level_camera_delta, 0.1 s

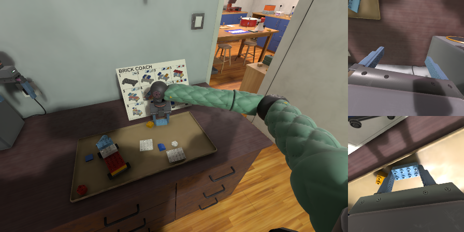R -70 584 610, 0 100 0, 99 0 16, 63. L -653 345 504, 0 100 0, -98 0 -21, 110. Camera 607, 0 66 75, 100 0 0

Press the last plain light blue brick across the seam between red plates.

R500498500501500500490 L500500500
